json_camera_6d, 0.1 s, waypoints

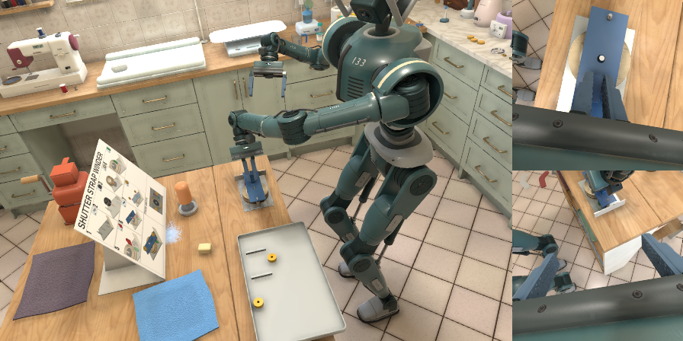R 41 -292 1433, -7 99 -14, -99 -6 10, 110. L -14 25 1327, 21 98 7, -97 22 -6, 13. Base. Camera 880, -13 -78 -61
{"right": {"position": [0.041, -0.292, 1.433], "rotation": [-0.091, -0.147, -0.985, -0.993, -0.057, 0.100], "gripper": 0.110}, "left": {"position": [-0.014, 0.025, 1.327], "rotation": [0.074, 0.053, -0.996, -0.975, 0.215, -0.061], "gripper": 0.013}, "base": [0.000, 0.000, 0.000]}

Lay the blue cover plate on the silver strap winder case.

{"right": {"position": [0.040, -0.292, 1.433], "rotation": [-0.091, -0.154, -0.984, -0.993, -0.058, 0.101], "gripper": 0.110}, "left": {"position": [-0.014, 0.028, 1.330], "rotation": [0.078, 0.053, -0.996, -0.976, 0.207, -0.065], "gripper": 0.007}, "base": [-0.001, 0.000, 0.000]}
